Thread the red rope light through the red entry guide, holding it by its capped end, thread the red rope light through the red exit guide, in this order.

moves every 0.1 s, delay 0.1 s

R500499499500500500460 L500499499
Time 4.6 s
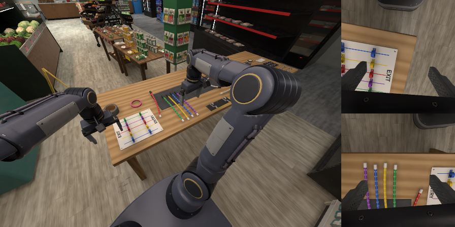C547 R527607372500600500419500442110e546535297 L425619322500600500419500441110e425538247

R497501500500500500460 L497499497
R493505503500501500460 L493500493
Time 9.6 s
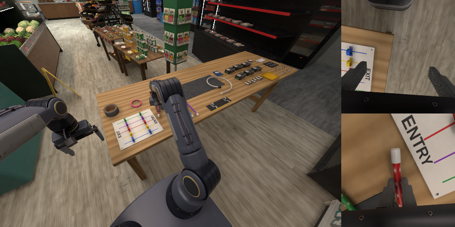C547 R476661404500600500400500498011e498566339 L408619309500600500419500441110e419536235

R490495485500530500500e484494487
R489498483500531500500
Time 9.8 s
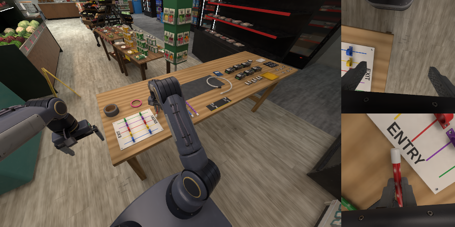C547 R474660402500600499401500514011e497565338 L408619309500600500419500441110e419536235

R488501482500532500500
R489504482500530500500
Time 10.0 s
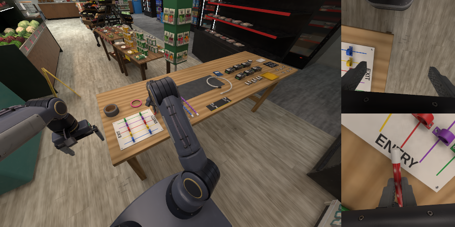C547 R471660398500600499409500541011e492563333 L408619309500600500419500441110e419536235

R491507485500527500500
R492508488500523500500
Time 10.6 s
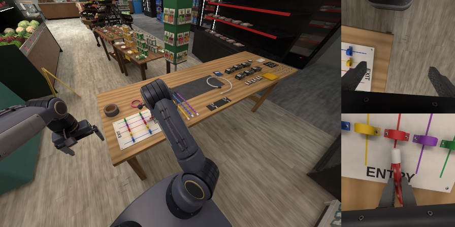C547 R467665393500600499430500571011e487563330 L408619309500600500419500441110e419536235

hold
hold
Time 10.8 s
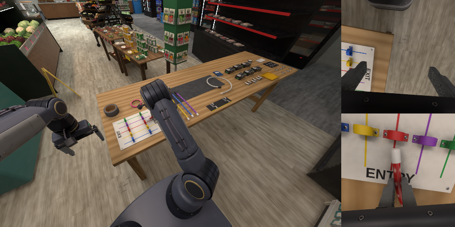C547 R467665393500600499430500571011e487563330 L408619309500600500419500441110e419536235

R499499495500504500500
R496500491500507500500
R492500487501507500500
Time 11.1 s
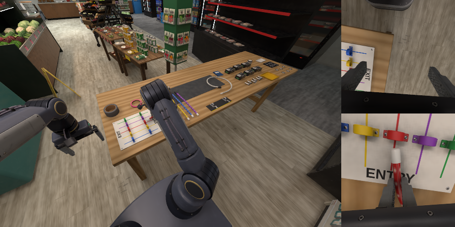C547 R467665392500600499432500574011e486563329 L408619309500600500419500441110e419536235

R488500486501505500500
R484499485
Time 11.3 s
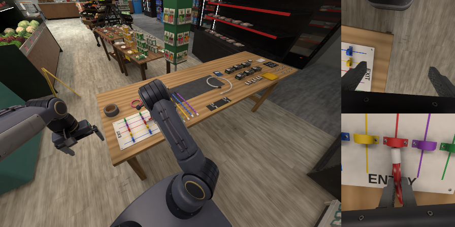C547 R466665390500600500435500576011e485562328 L408619309500600500419500441110e419536235

R483499484
R484499486
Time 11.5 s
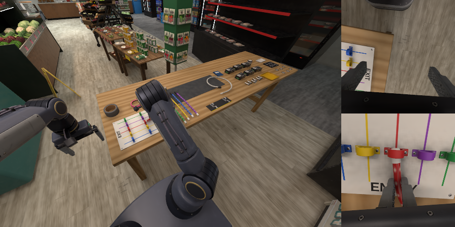C547 R461665386500600500437500577011e483561325 L408619309500600500419500441110e419536235

R486499488500500500527
R493499493
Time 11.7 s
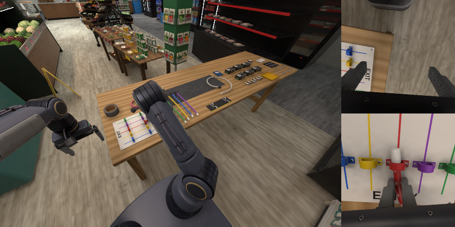C547 R458665384500600500437500577011e481561323 L408619309500600500419500441110e419536235

hold
hold
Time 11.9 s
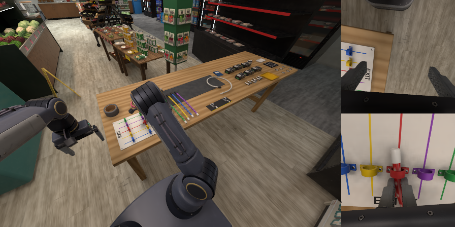C547 R457665382500600500437500577014e481561323 L408619309500600500419500441110e419536235

hold
hold
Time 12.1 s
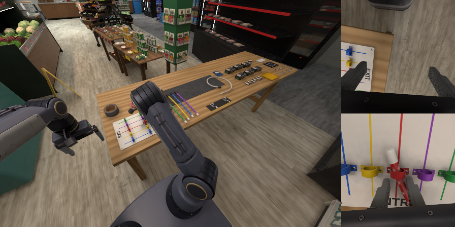C547 R457665382500600500437500577036e481561323 L408619309500600500419500441110e419536235

hold
hold
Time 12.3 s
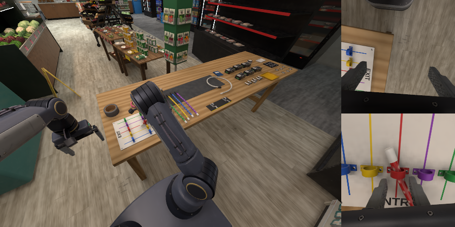C547 R457665382500600500437500577038e481561323 L408619309500600500419500441110e419536235

R499494499500501500500
R497488497500503500507
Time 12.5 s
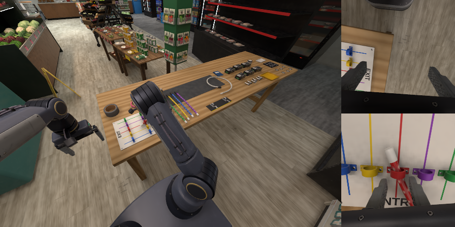C547 R457664382500600500437500578038e481561323 L408619309500600500419500441110e419536235

R490484490500508500500
R483486484500512500500
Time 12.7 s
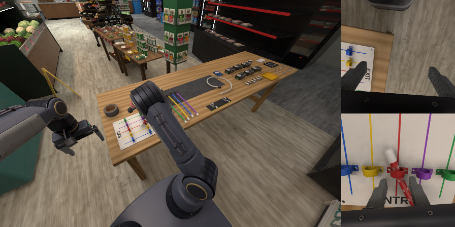C547 R455661381500600500441500581038e481559320 L408619309500600500419500441110e419536235

R481499484500510500500
R487512488500506500500
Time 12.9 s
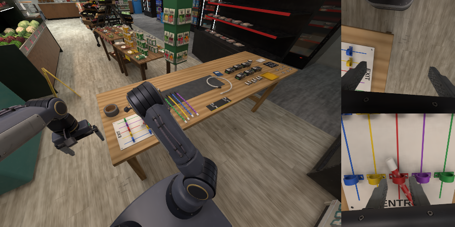C547 R451660378500600500447500585045e478559317 L408619309500600500419500441110e419536235

R494518494
R498515498500501500500
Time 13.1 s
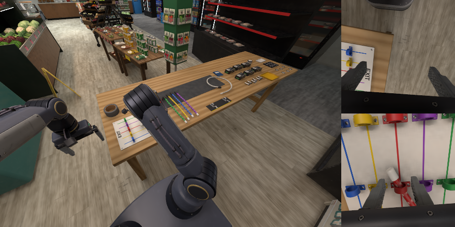C547 R449663377500600500449500586045e477560317 L408619309500600500419500441110e419536235

R500508500
hold
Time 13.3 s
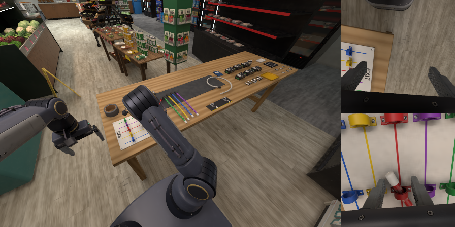C547 R449666377500600500450500586045e476562318 L408619309500600500419500441110e419536235

hold
R501499499500500500460
R501500499500500500460
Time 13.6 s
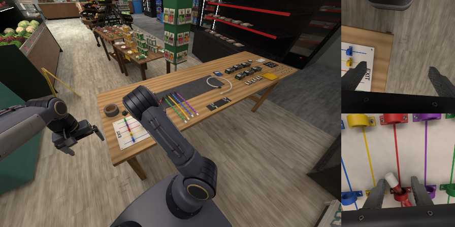C547 R449666377500600500450500586045e476562318 L408619309500600500419500441110e419536235

R501500499500500500460
hold
hold
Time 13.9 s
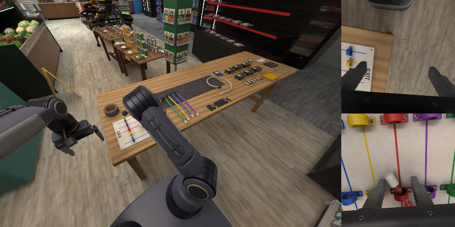C547 R449666376500600500450500586040e476562318 L408619309500600500419500441110e419536235

R501499500500500500467
hold
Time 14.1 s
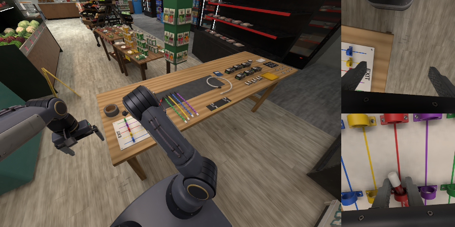C547 R449666376500600500450500586014e476562318 L408619309500600500419500441110e419536235

hold
R500499499
